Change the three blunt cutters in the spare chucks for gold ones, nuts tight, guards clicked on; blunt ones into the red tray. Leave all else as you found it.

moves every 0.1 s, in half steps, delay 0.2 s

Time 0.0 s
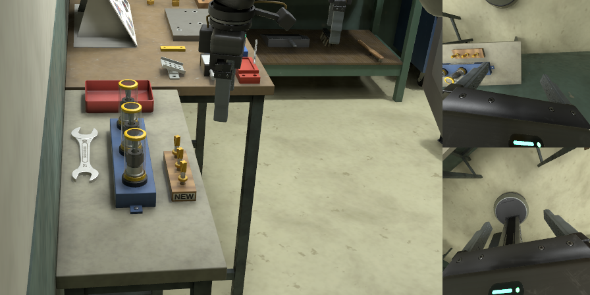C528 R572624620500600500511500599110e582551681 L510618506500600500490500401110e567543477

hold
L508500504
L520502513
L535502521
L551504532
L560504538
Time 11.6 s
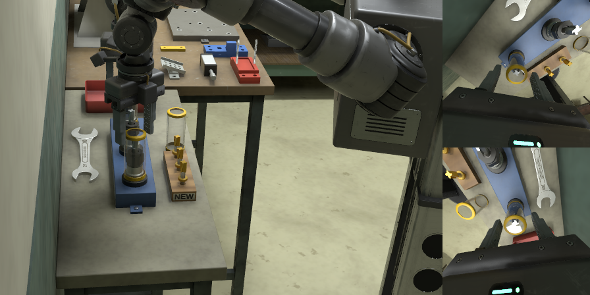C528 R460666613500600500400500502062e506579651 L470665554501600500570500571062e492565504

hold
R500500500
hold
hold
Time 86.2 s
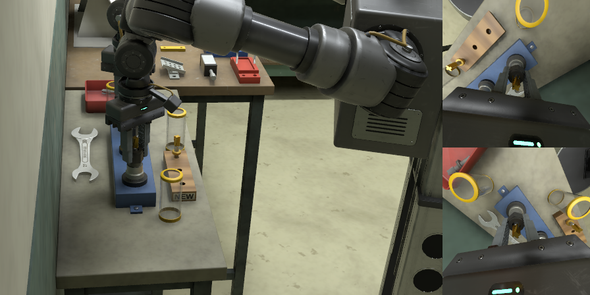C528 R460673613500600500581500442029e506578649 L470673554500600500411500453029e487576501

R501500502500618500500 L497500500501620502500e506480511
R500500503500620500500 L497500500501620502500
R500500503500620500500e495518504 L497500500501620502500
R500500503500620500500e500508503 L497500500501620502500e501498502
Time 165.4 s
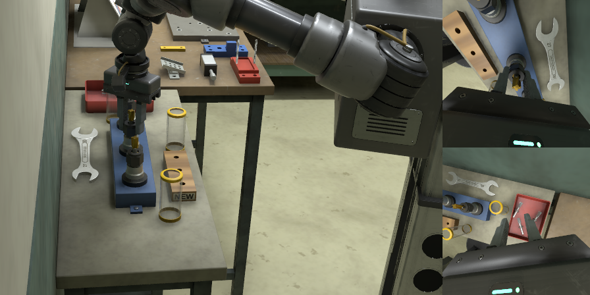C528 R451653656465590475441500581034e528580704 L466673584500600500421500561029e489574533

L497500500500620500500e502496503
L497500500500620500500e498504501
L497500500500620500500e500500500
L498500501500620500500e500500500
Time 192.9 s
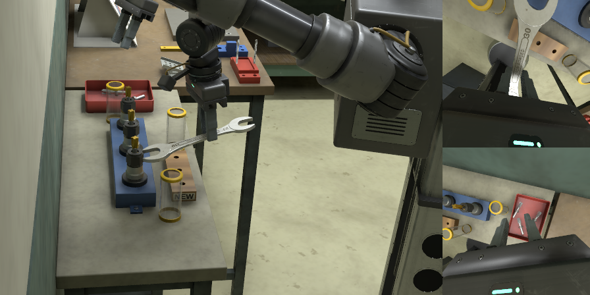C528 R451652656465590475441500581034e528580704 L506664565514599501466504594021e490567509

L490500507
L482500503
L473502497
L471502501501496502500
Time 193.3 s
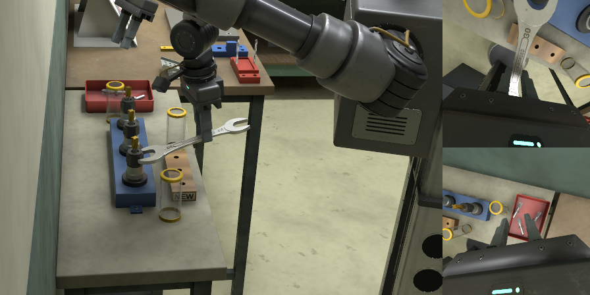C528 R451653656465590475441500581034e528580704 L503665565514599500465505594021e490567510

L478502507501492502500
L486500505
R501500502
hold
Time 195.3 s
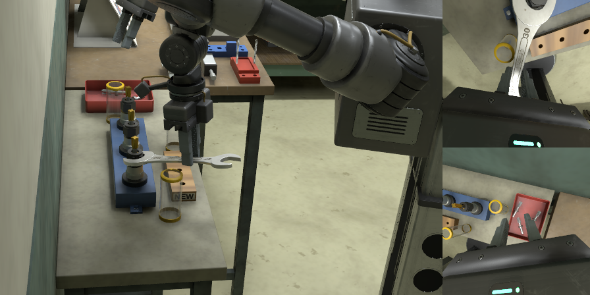C528 R451653657465590475441500581034e528580704 L497666539510599491549503587021e494565492

L459500451495536504500e508494484
L454500452495538504500e508494487
L452500456495536504500e506494488
L462500466496522505500e505494494
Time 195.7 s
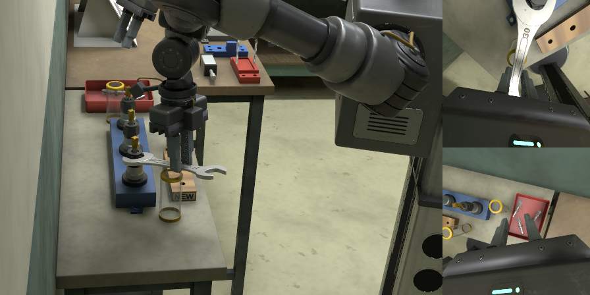C528 R452652657465590475441500581034e528581704 L492666532508599489570502571021e495565488

hold
hold
hold
L492500493495496506500
L506500501495492506500
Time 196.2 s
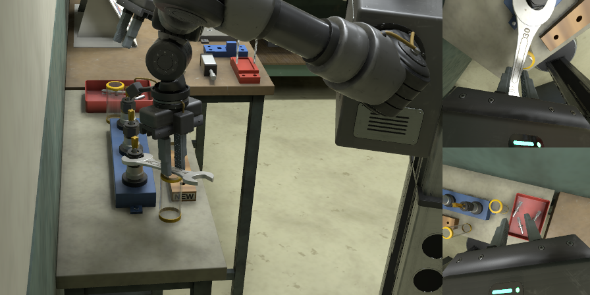C528 R451652657465590475441500581034e528580704 L490666531507599489574502567021e496565486

L512498496
L517494483
L523488471500498500500
L525480464
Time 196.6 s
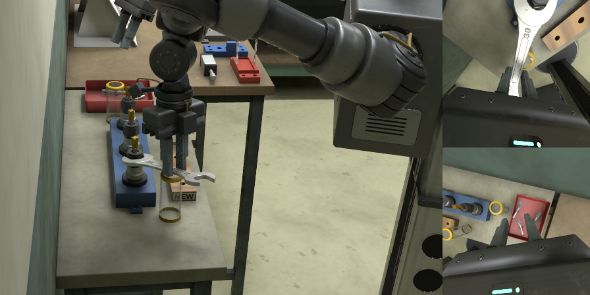C528 R450653656465590475441500581034e528580704 L492666530505599487572505569021e496564487

L517456473
L501430494
L477430529503508500500e524454515
L454450559504516502500e503466545
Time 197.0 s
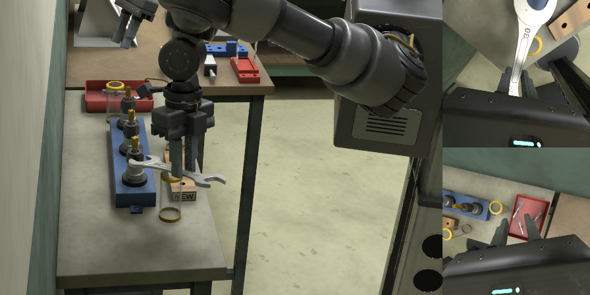C528 R451653656465590475441500581034e528580704 L495659524505599487572505569021e502559480

L436480578505520504500e482490566
L427504586508522504500e470510574
L425516588508524504500e468518574
L425518588509524506500e470522577
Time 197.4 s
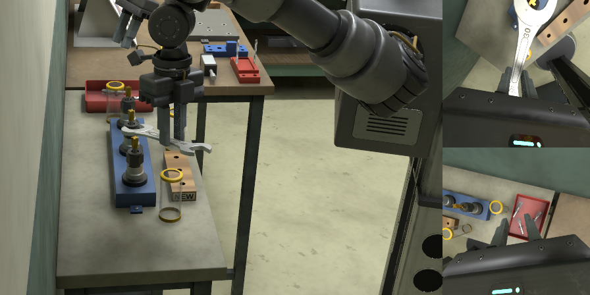C528 R451653656465590475441500581034e528581704 L485651537503599490579504561021e499556492

L427516589509524506500e474522576
L428514591511524504500e477524577
L427514589510524503500e480528580
L427516589510524503500e484532582
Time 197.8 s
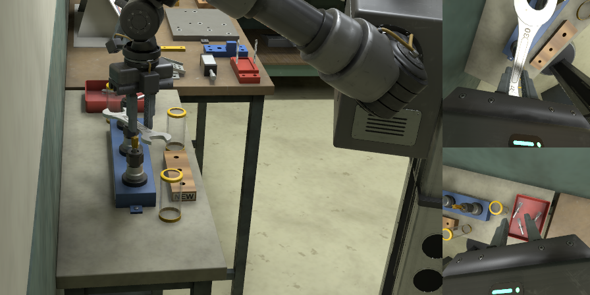C528 R451653656465590475441500581034e528580704 L467656558500600496590502544021e493560509

L425518588510524503500e487534587
L427518589510524503500
L430524587510524503500
L437536579510524503500e490570584
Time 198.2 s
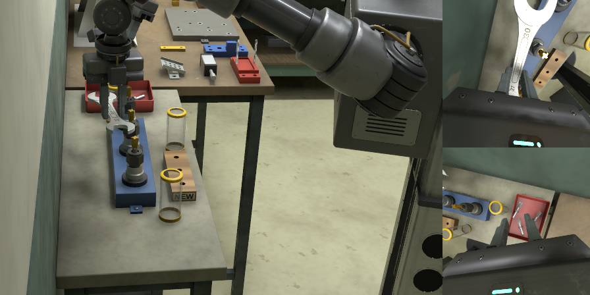C528 R451653656465590475441500581034e528580704 L454659574499600501596500529021e490568528

L456564552507516502500
L479594523
L494606505e482586509
L499602498
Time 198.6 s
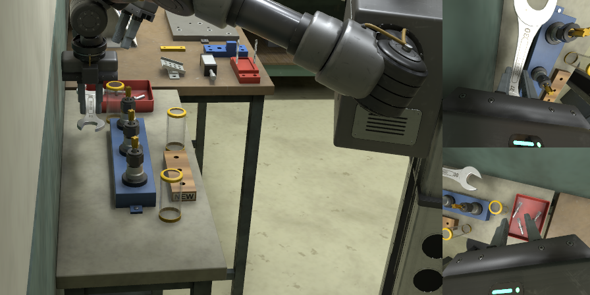C528 R451653656465590475441500581034e528580704 L443670588499600506599500516021e488583542

L500580497
L500554500
L500536500
L502526499
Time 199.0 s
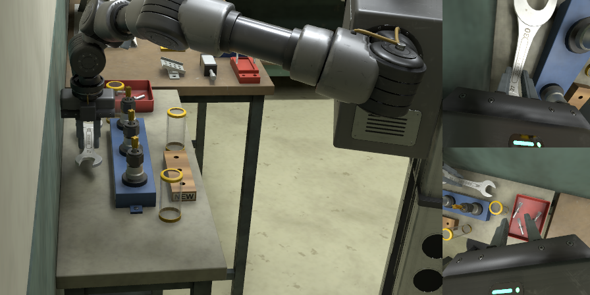C528 R450653656465590475441500581034e528581704 L442689588499600507599500516021e486597543

L502512499
hold
hold
hold
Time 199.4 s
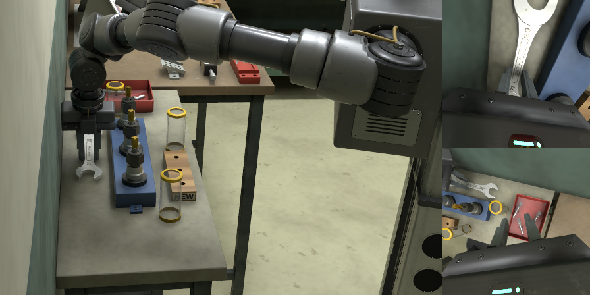C528 R451653656465590475441500581034e528581704 L442694588499600508599500516021e486599543

L502502499497500500523
hold
hold
L500498500500500500500
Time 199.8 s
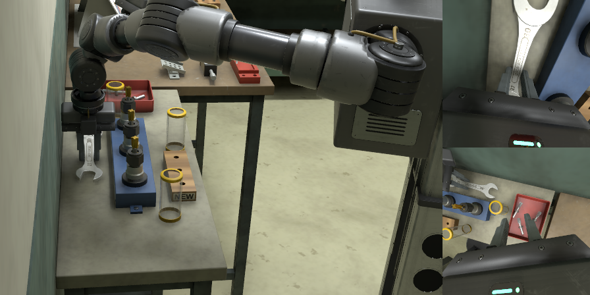C528 R451653656465590475441500581034e528581704 L442695588499600507599500516035e486600543

hold
hold
L502490499
L500470500
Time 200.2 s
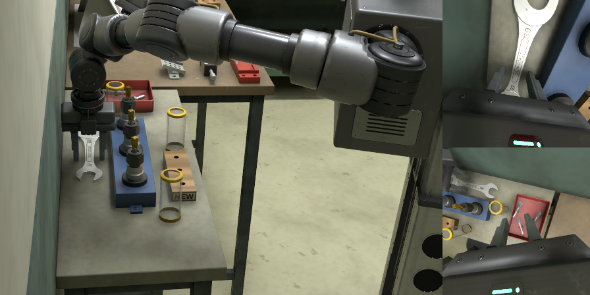C528 R451653656465590475441500581034e528581704 L442694588499600507599500516044e486600543

L503442500500500500520
L510416503
L533412511
L567434523497500500500
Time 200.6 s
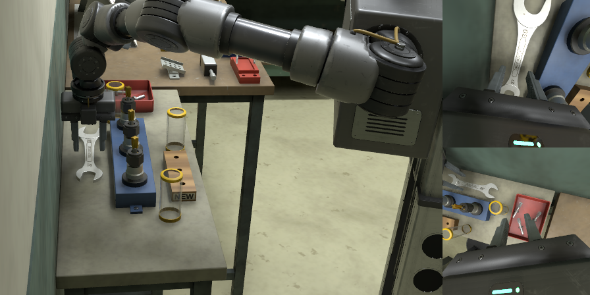C528 R451653656465590475441500581034e528581704 L443683588499600507599500516053e486591541

L591456532494500499500
L603466538494500499500
L603470538494500499500
L605470537495500496500
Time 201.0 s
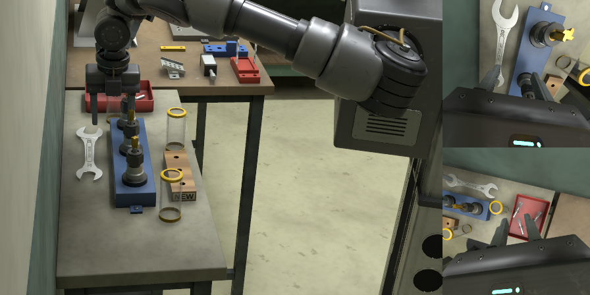C528 R451653656465590475441500581034e528581704 L460672595498600505599501516064e488580539

L602472537495500496500
L598476535496500498500
L580488528496500498500
L553506518
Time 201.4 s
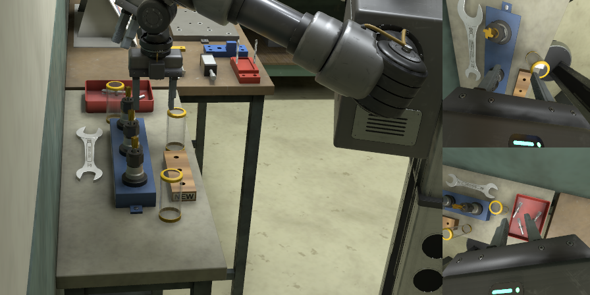C528 R451653656465590475441500581034e528581704 L481666602499600501599501516064e491575544

L527514510
hold
hold
hold
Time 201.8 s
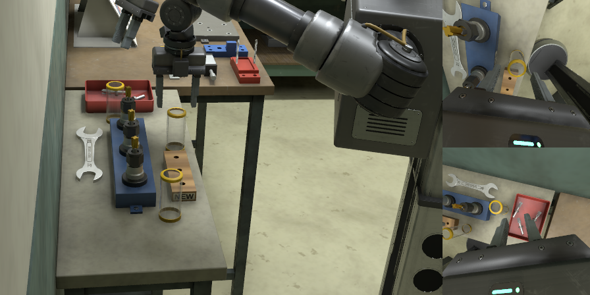C528 R451653656465590475441500581034e528581704 L488667605500600500599500516064e492576547

hold
L501514502
L500530503
L498540501
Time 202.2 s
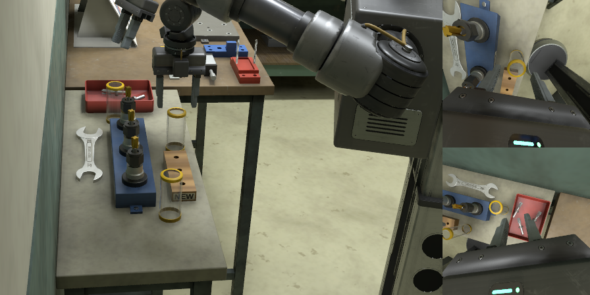C528 R451653656465590475441500581034e528581704 L489669605500600500599500516064e492576547

L497542500
L500540500
L501532502
L502518499
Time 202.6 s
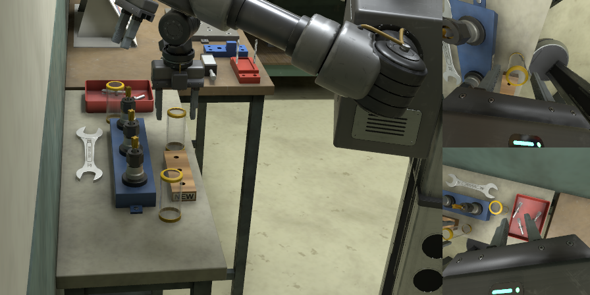C528 R451653656465590475441500581034e528581704 L488677605500600500599500516064e491582549

hold
hold
hold
hold
L500500500500500500460
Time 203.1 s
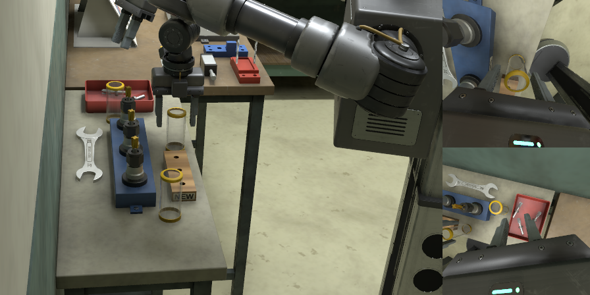C528 R451653656465590475441500581034e528581704 L488679605500600500599500516064e490584549

L500500500500500500460
L500500500500500500460
L500500500500500500460
L500500500500500500490
L500498500500500500490
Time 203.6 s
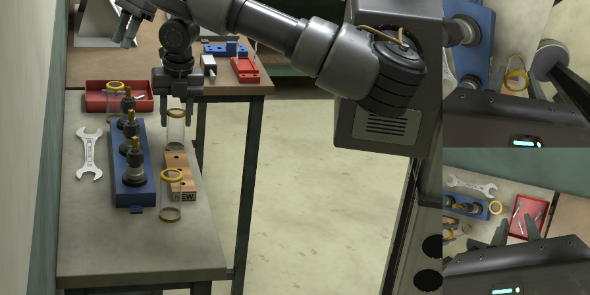C528 R451653656465590475441500581034e528581704 L488679605500600500599500516042e490584549

L500496500500500500490
L500478500
L498456497
L486432485e510444483
L475416473e510436470
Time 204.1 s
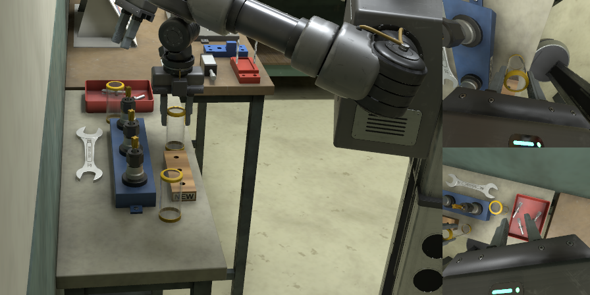C528 R451653656465590475441500581034e528581704 L488675605500600500599500516041e491581548

L459410461
L449414451
L444416447
L445418449
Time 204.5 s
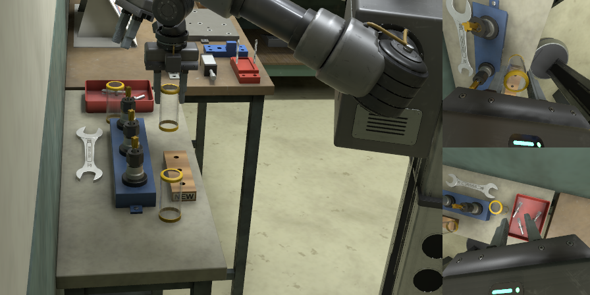C528 R451653656465590475441500581034e528580704 L481659599500600501599500516041e493568539

L447420452e524442472
L453430457498500501500e529444481
L464462465e518468487
L474496475
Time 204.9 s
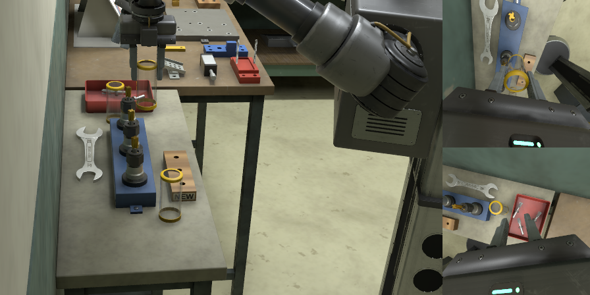C528 R451653656465590475441500581034e528580704 L469640587500600500599500516041e497557532

L486522488
L495530496
L500520500
L501506502
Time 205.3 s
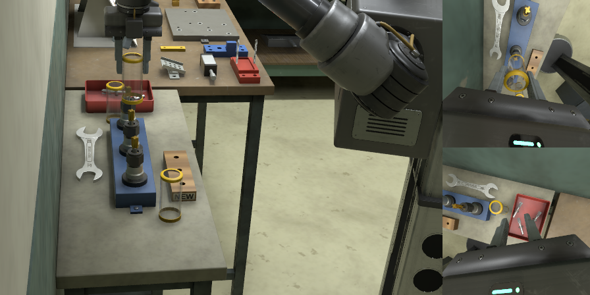C528 R451653656465590475441500581034e528581704 L465642584500600500599500516041e496557531

hold
hold
L500518500
L500536500
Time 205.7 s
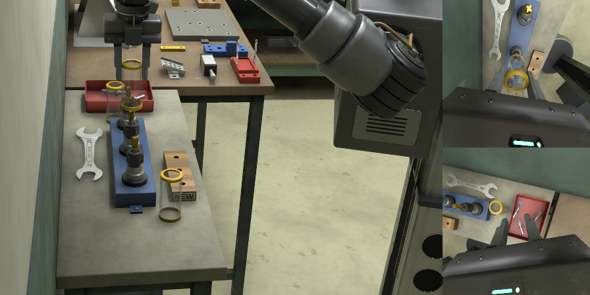C528 R451653656465590475441500581034e528581704 L465643584500600500599500516041e496558531

L500546500
L500546500
L502540499
L502528499
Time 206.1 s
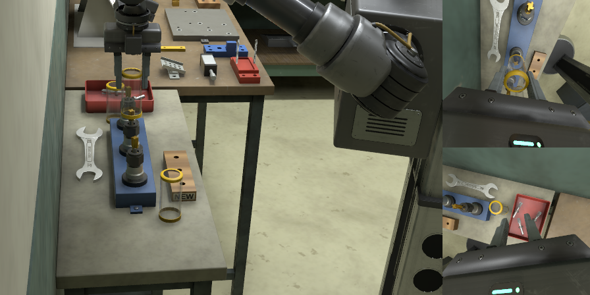C528 R451653656465590475441500581034e528581704 L465651584500600500599500516041e493563531

L500514500
hold
hold
hold
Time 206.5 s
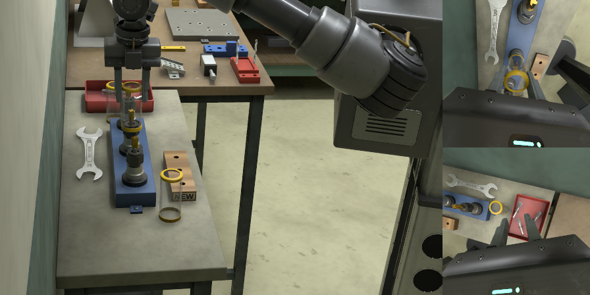C528 R451653656465590475441500581034e528581704 L465656584500600500599500516041e492566531

L502516499
L502534499
L499546498
L497546500
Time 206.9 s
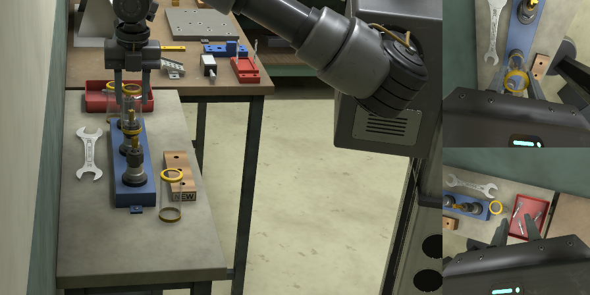C528 R451653656465590475441500581034e528581704 L466659584500600500599500516041e491568531

L500538500
L503526500
L503520500
L500522500
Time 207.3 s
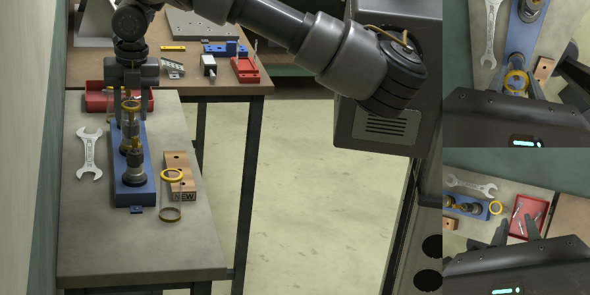C528 R451653656465590475441500581034e528581704 L465667584500600500599500516041e489573532

L500524500
L500520500
L500514500
L500506500
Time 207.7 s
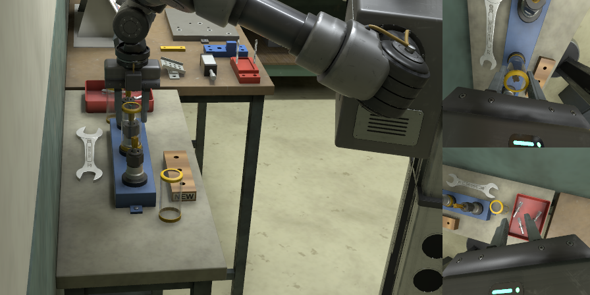C528 R451652656465590475441500581034e528581704 L465667584499600500599501517041e489573532

L500500500
L500494500
L500492500
hold
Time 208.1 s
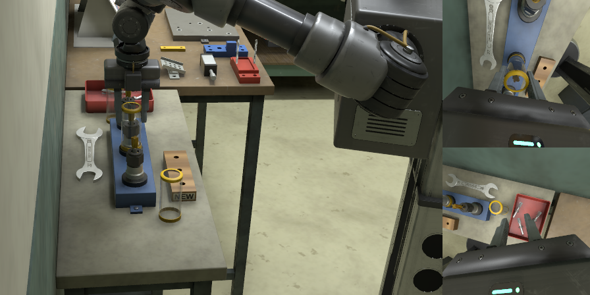C528 R451653656465590475441500581034e528581704 L465667584499600500599501517041e489573531

hold
L501492502500500500521
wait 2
L502498499
hold
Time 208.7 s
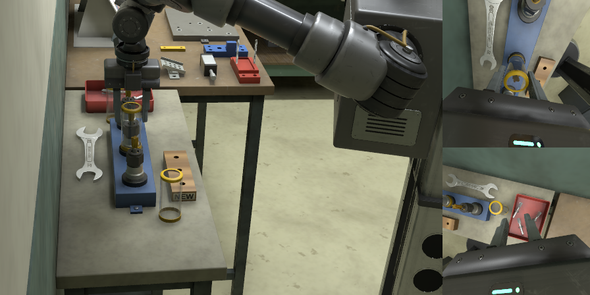C528 R451653656465590475441500581034e528580704 L465666584499600500599501517060e489573531

hold
R500502497500500497530 L500492500
R500504493504500495500 L500472500
R499506486507500492500 L502448499
